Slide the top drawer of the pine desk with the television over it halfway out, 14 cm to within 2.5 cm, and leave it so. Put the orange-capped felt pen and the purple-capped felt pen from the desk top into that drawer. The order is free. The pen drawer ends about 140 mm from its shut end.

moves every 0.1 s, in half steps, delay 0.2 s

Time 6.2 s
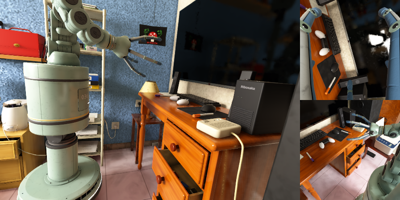C512 R497485441576515563565473429182t500400692i595469692m559581692r441581692l405469692e425423388

hold
R501508495498500501500t500506500i494502500m497495500r503495500l506502500
R505518485496500500500t500512500i489504500m493491500r507491500l511504500
R514536471488498500500t500511500i489503500m493491500r507491500l511503500
R521556456481496499500t500508500i490503500m494491500r506491500l510503500
R525570447477496497500t500506500i490503500m494491500r506491500l510503500
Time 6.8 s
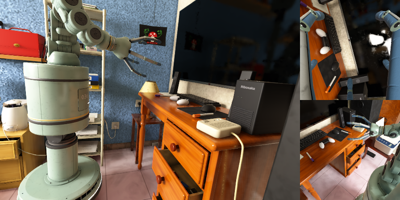C512 R498488439576516563565471430168t500410692i586472692m553573692r447573692l414472692e425424387

R526578444476498498500t500505500i490503500m494491500r506491500l510503500
R526582441476498498500t500506500i490503500m494491500r506491500l510503500e530544467
R526584444477498500500t500507500i490503500m494491500r506491500l510503500
R525586442477498500500t500508500i490503500m494491500r506491500l510503500
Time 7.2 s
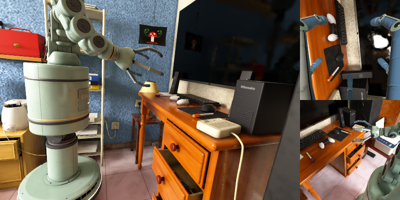C512 R503503428574525563567459438144t500418692i573476692m545562692r455562692l427476692e431432380

R522588446477500500500t500509500i489503500m493491500r507491500l511503500
R523588448477500500500t500509500i489503500m493491500r507491500l511503500
R524586449477500500500t500509500i489504500m493491500r507491500l511504500
R524588449477500500500t500509500i489504500m493491500r507491500l511504500
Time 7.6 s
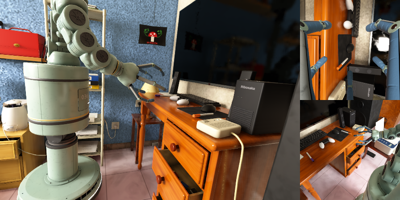C512 R508523416572534560568449447118t500429692i560481692m537550692r463550692l440481692e437444372

R522590450477500500500t500509500i489504500m493490500r507490500l511504500
R521590451477498500500t500510500i489504500m493490500r507490500l511504500
R521588451478498499500t500509500i488504500m493490500r507490500l512504500
R520590454479500500500t500511500i488504500m493490500r507490500l512504500
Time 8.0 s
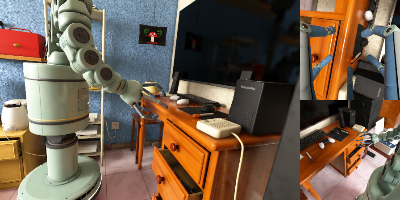C512 R513542405571542556568441458090t500441692i546485692m528538692r472538692l454485692e441458366

R522592453479500500500t500512500i489504500m493491500r507491500l511504500
R518590460479500500500t500512500i494502500m497495500r503495500l506502500
R518584460481500499500t500512500i496501500m498497500r502497500l504501500
R516568468486502499500t500503499i498501499m499498499r501498499l502501499
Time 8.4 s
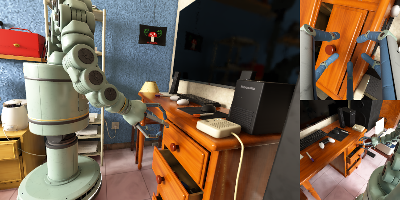C512 R517561395570548552569435468060t500456692i531490692m519526692r481526692l469490692e445473363

R510548478488502500500t500512496i482506494m489484494r511484494l518506494
R505524488t500504500i499500500m500499500r500499500l501500500
R501508495
Rt500499501i504499501m503503501r498503501l496499501
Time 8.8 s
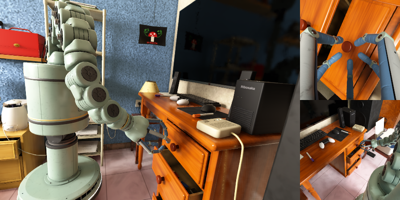C512 R520574389570552548568431475036t500469689i520494689m512517689r488517689l480494689e446485362

R500500500t500501501i504499501m502503501r498503501l496499501
Rt500501500
R507504500t500501500i503499501r498503501l497499501
R519510505
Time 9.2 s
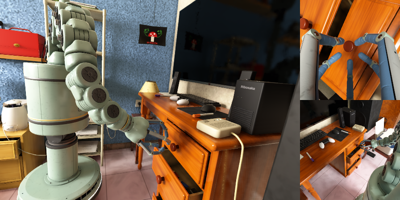C512 R520575388571553547568431475045t500469692i527491691m516523691r484523691l473491691e447485362

R533518509
R542524513e522532515
R543524515e521532516
R536518514
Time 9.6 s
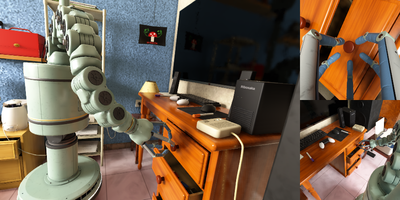C512 R525578390570553547568432475048t500470691i528491692m518524692r482524692l472491692e449488363

R525516516
R518512511
R512506505
hold
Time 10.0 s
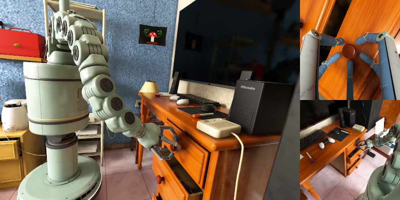C512 R532582393570553547568432475048t500470691i528491692m518524692r482524692l472491692e453494366

hold
R503500501i499500500m500499500r501499500l501500500
R508502502t500504500i495502500m497496500r503496500l505502500
R512504505
R515504505t500504501i495502500m498497501r503496500l505502500
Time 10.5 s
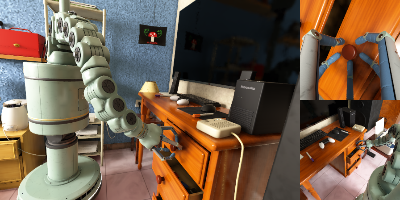C512 R533583393571553547568431475047t500470691i528491692m517523691r482524692l472491692e454495367

R514504508t500504500i495502500m498498501r503496500l505502500
R514504508t500505500i495502500m499498501r502497501l505502500
R512504509t500501500i495502500m499499502r501498502l505502500
Rt500501499i495502499m503504502r501499501l506502499
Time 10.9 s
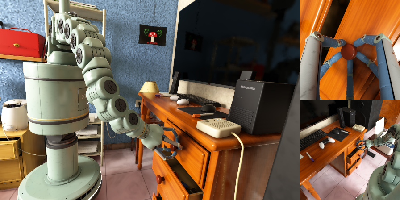C512 R535583394571553547568431475028t500474692i521493692m510513690r489515690l479493692e455496368

Ri494502500r501498501l501500499
R509506508i499500500r501498501
Ri499500499r498502501l502501499
Rt500518494i478507490m491487495r511485492l525508490
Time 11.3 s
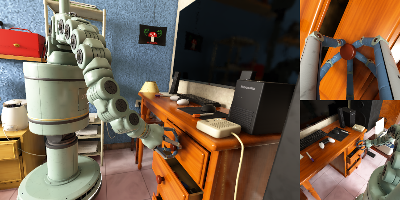C512 R535583394571552547567431475024t500473692i517495692m508512688r492511690l480494692e455496368

Rt500534485i457514476m478470482r523468478l545515476
Rt500546476i446517463m470458468r532456464l557518462
Ri449516465m470459470l554518463
Ri451516466m471460471r531458466l552517465
R501506506t500545477m471461472r530458467l550516466
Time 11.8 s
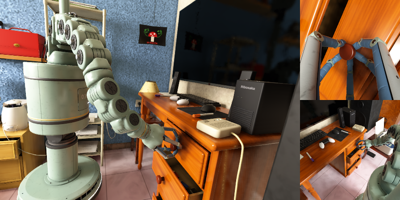C512 R536583394572552547567430475020t500474691i512496690m507510686r493509688l485495691e455497368

R496506505
R484506500
R468506496
R442506487i449517464m471460471r531458466l552517464
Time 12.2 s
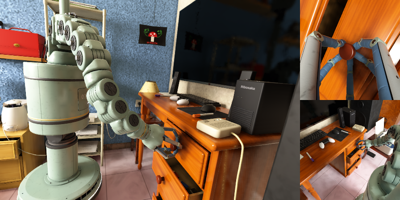C512 R536583394572551547566429474020t500475691i512496690m507510686r493509688l486496690e455497368

R422506480
R413506476
R409506474
R406506473
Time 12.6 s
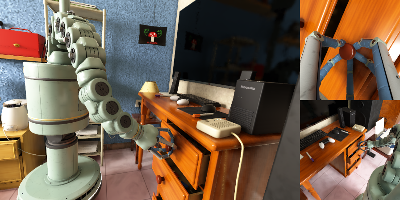C512 R527583391573550547566429474020t500475691i512496690m507510686r493509688l486496690e448495363

R406506473
R406506473
R404506474
R404506474
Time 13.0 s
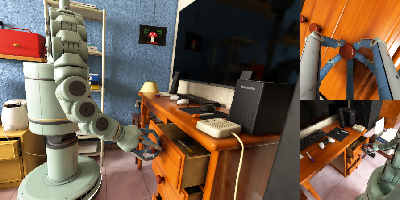C512 R513583386573550547566429474020t500475691i512496690m507510686r493509688l486496690e439494358

R406506473
R406506473
R406506473
R412506474
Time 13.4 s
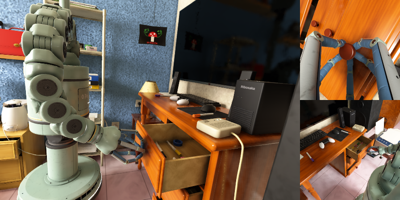C512 R496583381573550547566429474020t500475691i512496690m507510686r493509688l486496690e426493352

R423506477
R440506484
R456506488
hold
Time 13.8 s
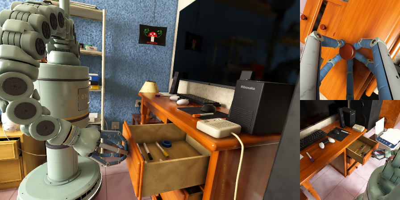C512 R481583376573550547566429474020t500475691i512496690m507510686r493509688l486496690e413493348

R480506498
hold
hold
hold
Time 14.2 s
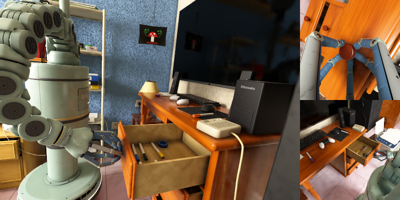C512 R477583374572550547566429474020t500475691i512496690m507510686r493509688l486496690e410493347

R488506500t500535484i459513475m477469480r524467477l542513475
R491506501t500512496i485505494m492489495r509488494l515505494
Rt500499500i500500501m500500501r500501500l499500500
R491504501t500499500i501500500m501501500r499501500
R490504499t500499500i501500499m501501500r499502500l499500499
R490502499t500498500i501500499m501501500r499501500l500500499
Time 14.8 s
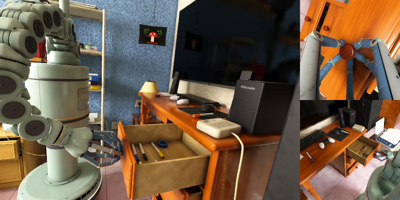C512 R477583374572551547566430474021t500473691i513496691m507510687r493509689l484495692e410492347

R489498497t500494500i505498499m503505501r496506501l495499499
R489496497t500495500i512496499m507510503r491512502l489497499
R487492494t500498500i513496499m507510503l490497499
R485488490t500502500l493498500
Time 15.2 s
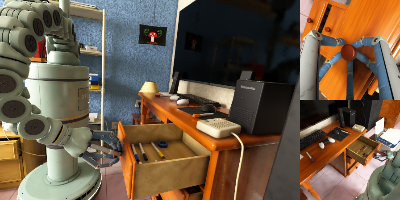C512 R475583374571553547568431475030t500470691i519494692m510514687r490513689l479493692e410491347

R479478487498498501500i502499500m502503501l499500500
R473466485497496499500i498501501
R478444490493494500500m501501501
R487426498488490500500
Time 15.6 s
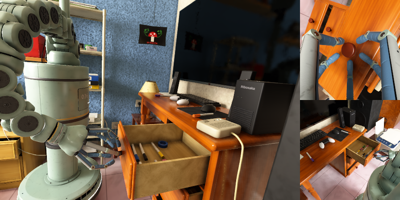C512 R472580372570553547568431475047t500469691i531490691m517523690r483524691l470490691e407488346

R501404509483484498500
R508396514478480499500l501500501
R523398524478478499500
R540406526478478499500
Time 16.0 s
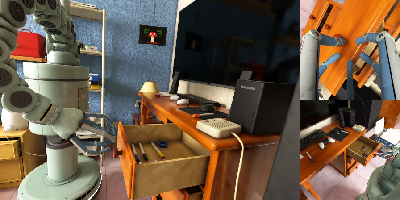C512 R469565371568557546569429486048t500470691i529491692m518525691r483524691l471490691e404471347

R562422527478478499500
R577430530478480499500e593418558
R587438535478480499500e598426566
R589442539478480499500e590436568
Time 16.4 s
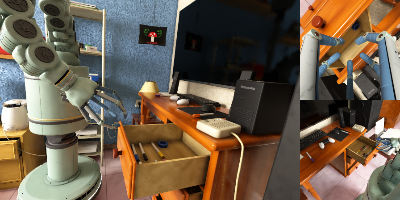C512 R478544377561566545569428512048t500470691i529491692m518525691r483524691l471491692e419442358

R597448537477480497500e584446567
R596460539477480497500e584460567
R600474542477480497500
R603488543477482497500
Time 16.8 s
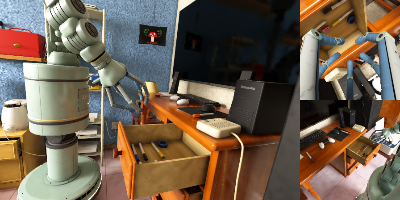C512 R497533385554573542565432534048t500470691i529491692m518525691r483524691l472491692e438430373

R606498541477482497500
R607498538476482495500
R606498541476482495500
R607498542475482496500
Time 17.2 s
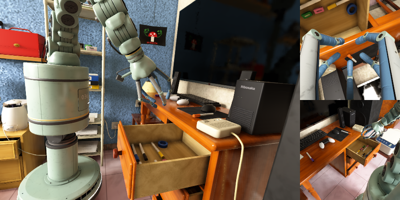C512 R516531393550578538559437551048t500470691i529491692m518525691r483524691l472491692e452429384

R605502543476482498500
R604502542477482497500
R602502538476482495500
R596508539476482495500
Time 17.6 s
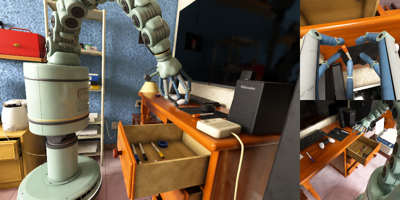C512 R538531402545584531549448570048t500470691i529491692m518525691r483524691l472491692e467432397

R589510534478484494500
R576512528481486495500
R556508517486490496500
R534506508491494496500
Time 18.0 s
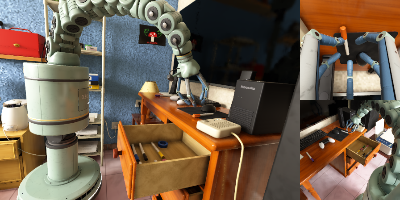C512 R558533410543588523538460583048t500470691i529491692m518525691r483524691l472491692e479441404

R514506501
hold
hold
hold
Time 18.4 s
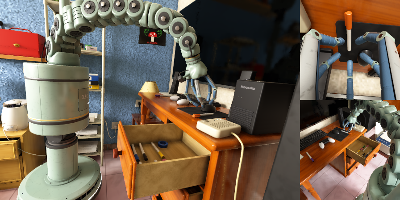C512 R566534413543588519532466588048t500470691i528491692m518525691r483524691l472491692e484448407

R509506504
R518516508
R530528513
R535532512
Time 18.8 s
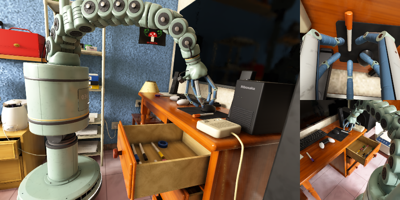C512 R567534413543588519532465588048t500470691i528491692m518525691r483524691l472491692e484448407

R531536510
R521532509
R512526505
R507514505
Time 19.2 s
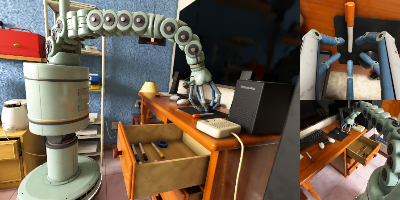C512 R573541415543588519532465588048t500470691i528491692m518525691r483524691l472491692e489460408

R504508502
hold
hold
hold
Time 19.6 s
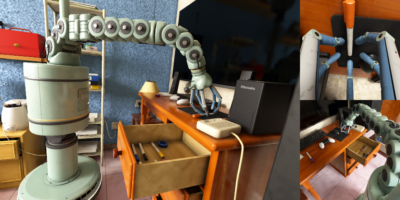C512 R575545416543588519532465588048t500470691i528491692m518525691r483524691l472491692e491465409

R497506499t500505500i494502500m497496500r503496501l506502500
R496510498t500511500i489504500m493491500r506492501l512504500
R496510498t500512500i489504500m493490500r507491500l512504500
R496508498t500511500i491503500m493490500r507491499l506502499
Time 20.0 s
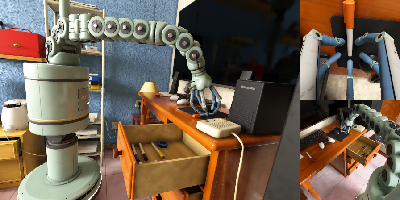C512 R575545416543588519532465588042t500473691i525492691m516522691r484522692l475492692e490464409

R494506497t500505500m497496500r504495499l505502499
Rt500502499i497501499m499498499l504501499
R496506498t500506497i491503496m495494496r505494497l511503496
R496506498t500511495i484505493m491488493r509488493l516505493
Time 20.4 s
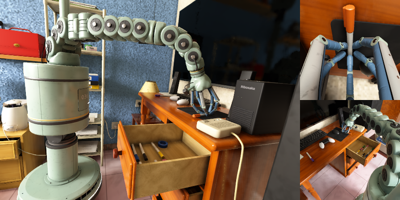C512 R574546416544588519532465588018t500484692i515495692m509512692r491512691l485495691e490464408

Rt500513495i482506492m491487493r509487493l516505493
R496504498l510503495
hold
R499502498
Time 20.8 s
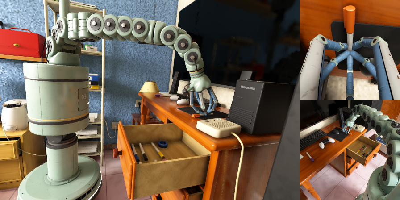C512 R574547415543588519532465588007t500485690i514495690m503504687r495507688l495498687e489464408

R499494498
R498482497
R495454496t500509496i486505494m497496498r505494497l506502498
R493432495t500507497i489504496m499499500r503496498l503501499
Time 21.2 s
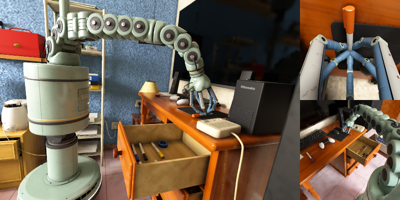C512 R573546415543588519532465588007t500485691i514495690m503504687r495507688l495498687e489463408

R493432495
R495452499t500508497
R497474499t500504499i493502498m501502501r500499500l499500501
hold
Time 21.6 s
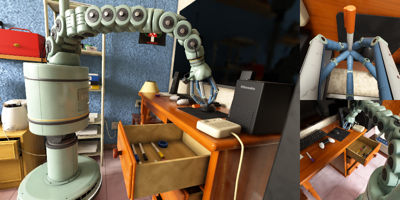C512 R572534414544588518533465588008t500484691i515495691m504505687r495507688l495498687e487454407

hold
hold
R495498496500504500500
R487498489501510502500
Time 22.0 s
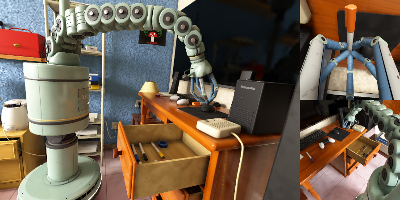C512 R571532414543588519533465588011t500483691i515495691m505507688r494508689l493498689e487451407

R471498477500520504500
R456504468500528507500
R450498462500534507500t500506497i492503496m499499499l501500499
R447500459500538507500t500506498i493502497m500501500
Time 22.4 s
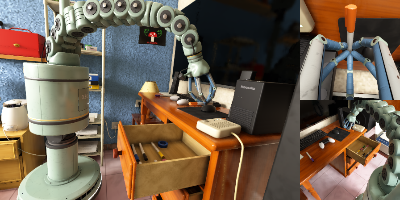C512 R568532410544589514542466584011t500483691i515495691m505507688r494508689l493498689e485447408

R447498459500540507500t500507497i491503496m499499499r502497498l502501499
R448496458498538508500t500508497i489503495m498497498r503495497l504501498
R447500459499538510500t500509497i487504495m497495498r505494497l506502498
R447500456501540509500t500511496i485504494m496494497r505493496l507502497
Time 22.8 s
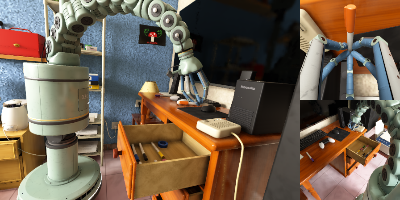C512 R555532400541591502567468567010t500484691i515495690m504506687r494508688l494498688e479434412

R447500456501540509500t500512495i484505493m495493497r506491495l509503496
R445504460501538509500t500512495i483505493r507491495l509503496
R442508464500538507500t500508497i488503495m499498499r503496498l503501498
R443508466500538504500
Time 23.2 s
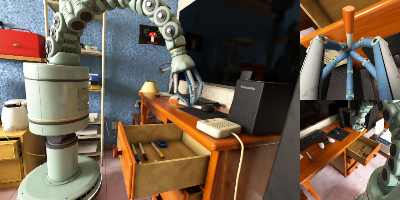C512 R545532391536593492583472548007t500485690i514495690m503504687r495507688l495498687e476430413

R443514468500540504500t500509497i486504495m498497499r504494498l505502498
R439518470500540504500t500506498i491502497m500501500r502498499l501500500
R440518472500538504500t500504498i493502498m502502501r500499500l499500501
R437518471502540503500
